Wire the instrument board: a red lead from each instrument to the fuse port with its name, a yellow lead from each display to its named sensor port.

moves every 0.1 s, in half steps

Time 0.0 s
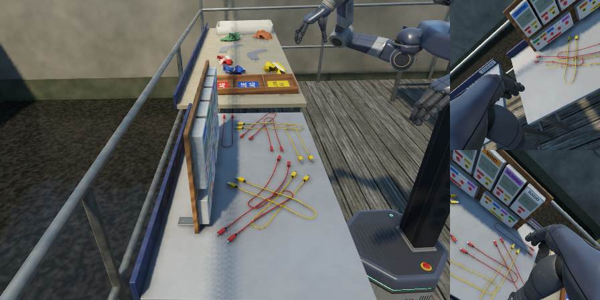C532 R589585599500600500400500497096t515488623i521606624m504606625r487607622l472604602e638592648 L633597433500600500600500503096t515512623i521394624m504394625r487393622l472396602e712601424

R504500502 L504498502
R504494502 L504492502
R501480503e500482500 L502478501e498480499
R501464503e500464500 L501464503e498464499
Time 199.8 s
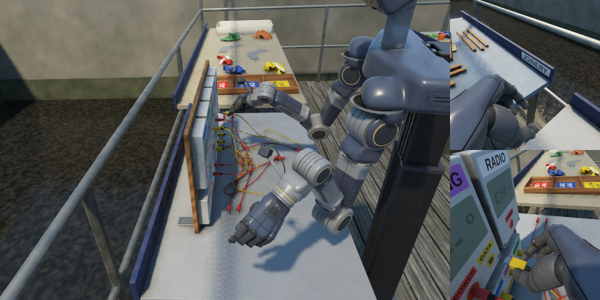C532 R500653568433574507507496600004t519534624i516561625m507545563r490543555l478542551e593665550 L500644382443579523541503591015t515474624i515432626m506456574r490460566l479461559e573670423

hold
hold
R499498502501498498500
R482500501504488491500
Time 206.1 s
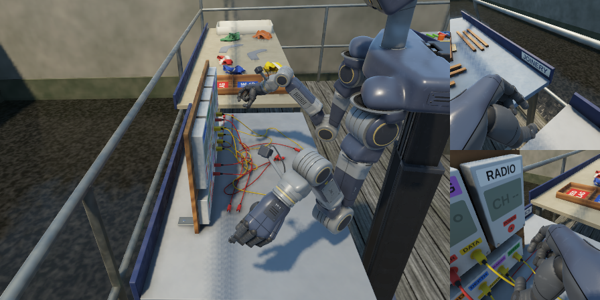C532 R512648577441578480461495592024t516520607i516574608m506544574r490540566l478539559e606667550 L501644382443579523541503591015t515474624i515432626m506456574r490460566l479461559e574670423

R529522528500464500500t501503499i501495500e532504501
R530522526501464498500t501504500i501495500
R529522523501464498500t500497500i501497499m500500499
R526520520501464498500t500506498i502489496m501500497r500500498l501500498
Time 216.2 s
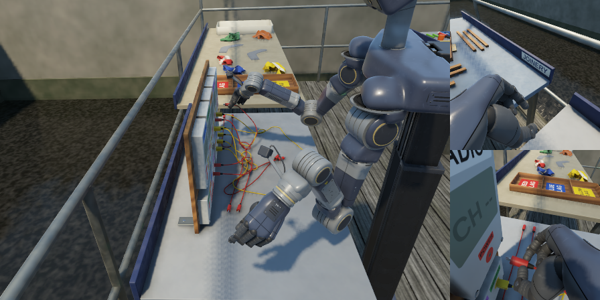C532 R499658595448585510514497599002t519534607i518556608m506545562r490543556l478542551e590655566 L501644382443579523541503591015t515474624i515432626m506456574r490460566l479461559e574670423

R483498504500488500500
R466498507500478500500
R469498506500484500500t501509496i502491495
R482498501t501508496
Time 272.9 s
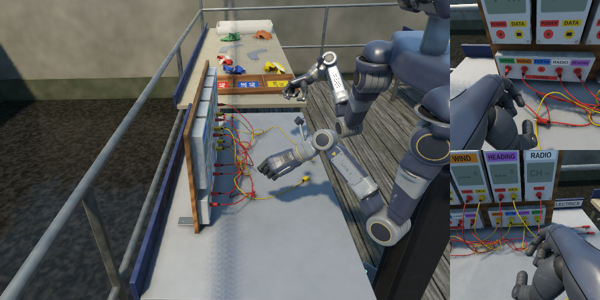C532 R569644574474579444407497538014t517526606i517568608m506543574r490540566l478539560e625662546 L532668477476584549592504538012t517472607i517434608m506457574r490460566l478461559e610671411

B504489493
B506480488
B509472484
B511464480
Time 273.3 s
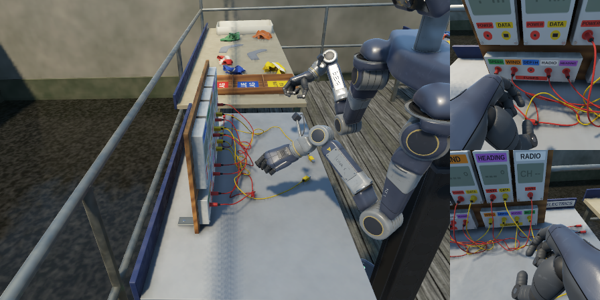C532 R571644583473579445409496541014t517526606i517568608m506543574r490540566l478539560e625662554 L531668488478584550593504535012t517472607i517434608m506457574r490460566l478461559e606671420

B513457475
B514452472
B516448469
B517443467
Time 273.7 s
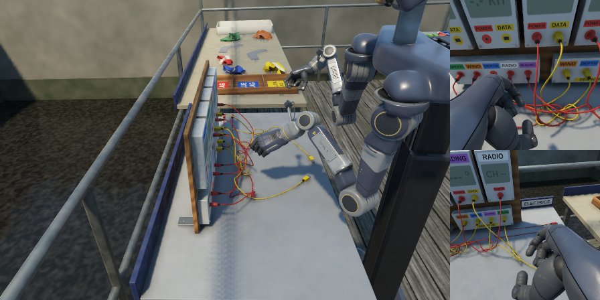C532 R577644610468579447412497548014t517526606i517568608m506543574r490540566l478539560e629662576 L529668518482584552596504527012t517472607i517434608m506457574r490460566l478461559e598671443

B517440465
B518438464
B518437463
B518437464
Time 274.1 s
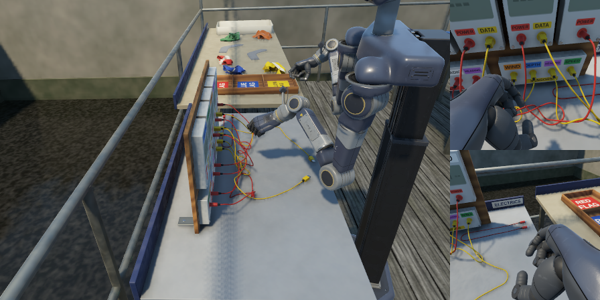C532 R588644643463579451418497557014t517526606i517568608m506543574r490540566l478539560e636662604 L530668558488584553599504517012t517472607i517434608m506457574r490460566l478461559e591671476

B518439465
B518442466
B516445467
B515449470
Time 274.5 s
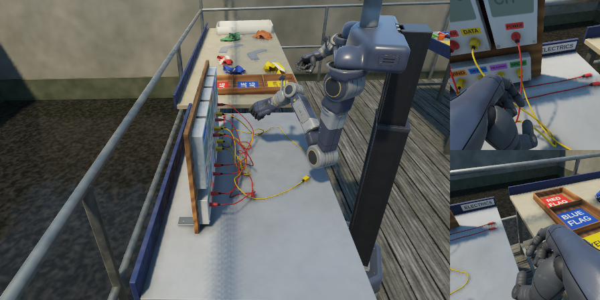C532 R601644674458579455425497566014t517526606i517568608m506543574r490540566l478539560e645662630 L535668595493584554600504506012t517472607i517434608m506457574r490460566l478461559e587671507

B513455474
B512461477
B510468481
B508476486
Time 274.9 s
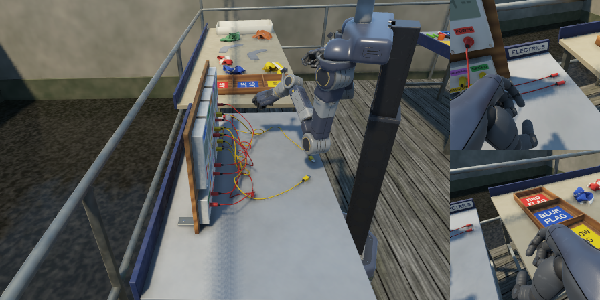C532 R613644695454579458430497571014t517526606i517568608m506543574r490540566l478539560e653663647 L541668620497584554600504499012t517472607i517434608m506457574r490460566l478461559e586671528

B505484491
B502492495
hold
hold
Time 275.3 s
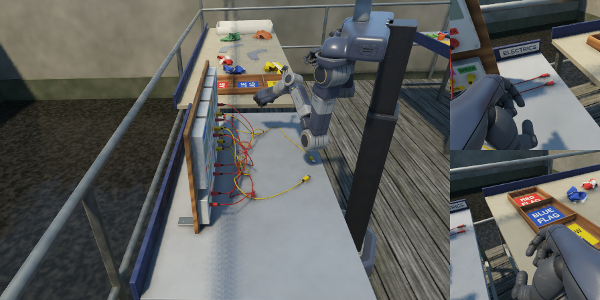C532 R616644699454579459431497572014t517526606i517568608m506543574r490540566l478539560e655663651 L543668626498584555600504497012t517472607i517434608m506457574r490460566l478461559e586671534

hold
hold
hold
hold
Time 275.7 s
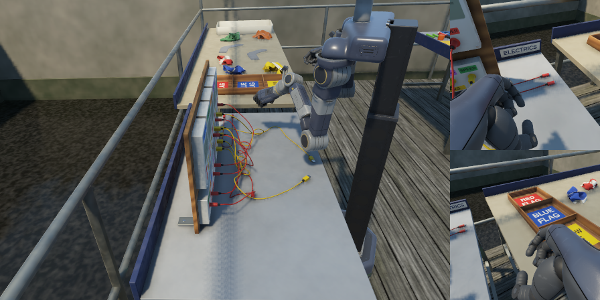C532 R616644699454579459431497572014t517526606i517568608m506543574r490540566l478539560e655662651 L543668626498584555600504497012t517472607i517434608m506457574r490460566l478461559e586671534

hold
hold
hold
L496500500
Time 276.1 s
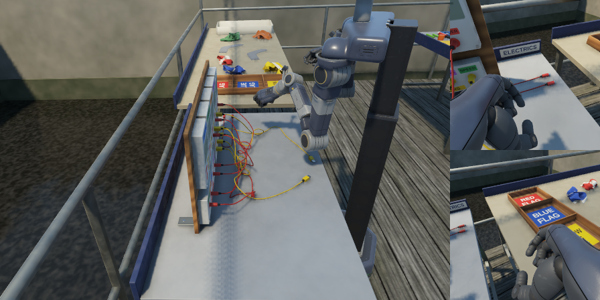C532 R616644699454579459431497572014t517526606i517568608m506543574r490540566l478539560e655662651 L543668626498584555600504497012t517472607i517434608m506457574r490460566l478461559e586671534

L475502513
L451504529
L431508540
L420508544
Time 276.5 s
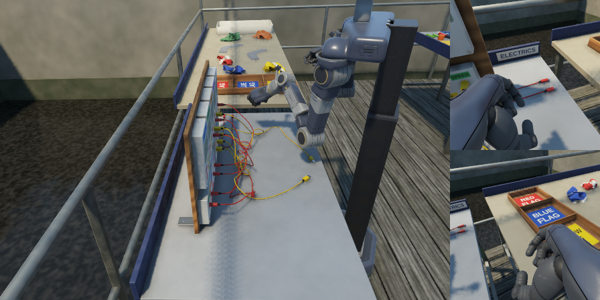C532 R616644699454579459431497572014t517526606i517568608m506543574r490540566l478539560e655662651 L533669632498584555600504497012t517472607i517434608m506457574r490460566l478461559e582670540

L416502544
L417500543
L420516540
L429538535
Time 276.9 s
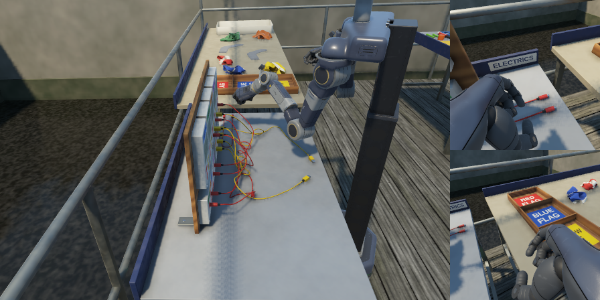C532 R616644699454579459431497572014t517526606i517568608m506543574r490540566l478539560e655662651 L515671642499584554600504497012t517472607i517434608m506457574r490460566l478461559e574665550

L440562529
L452576525
L467576525
L480568526
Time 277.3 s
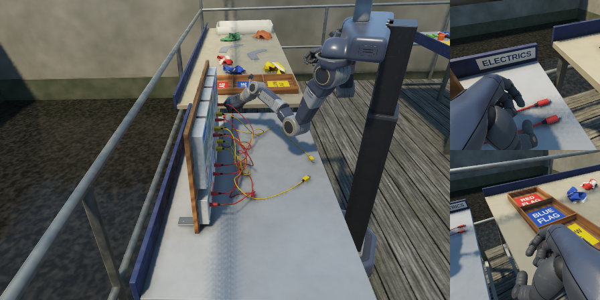C532 R616644699454579459431497572014t517526606i517568608m506543574r490540566l478539560e655662651 L504686649499584554600504497012t517472607i517434608m506457574r490460566l478461559e571663553

L492554525
L500538520500500500500
L504518511
L501504503
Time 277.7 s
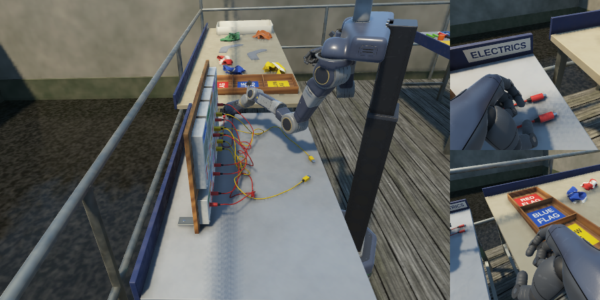C532 R616644699454579459431497572014t517526606i517568608m506543574r490540566l478539560e655662651 L503695654499584554600503497012t517472607i517434608m506457574r490460566l478461559e569661556

L501500498
hold
L502502501
L499514517
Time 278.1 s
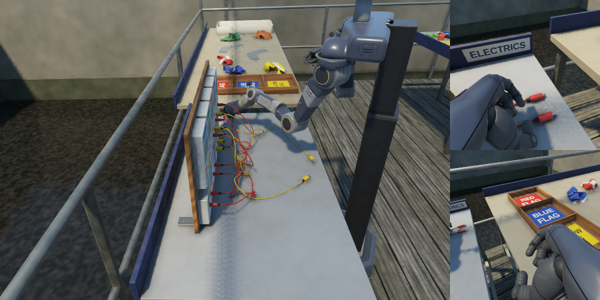C532 R616644699454579459431497572014t517526606i517568608m506543574r490540566l478539560e655662651 L503696655499584554600503497012t517472607i517434608m506457574r490460566l478461559e569661557

L497528533
L497536532500502500500
L501538522
L502534512
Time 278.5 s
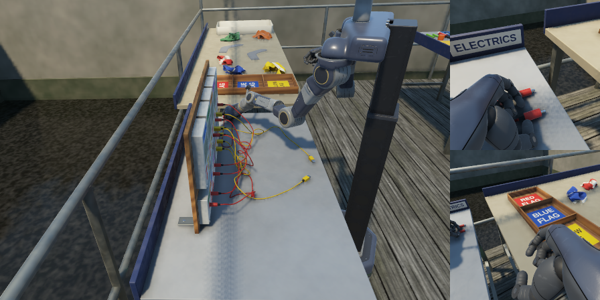C532 R616644699454579459431497572014t517526606i517568608m506543574r490540566l478539560e655662651 L502704661499584554600503496012t517472607i517434608m506457574r490460566l478461559e567657562

L500524504
L501512498
hold
L502506496
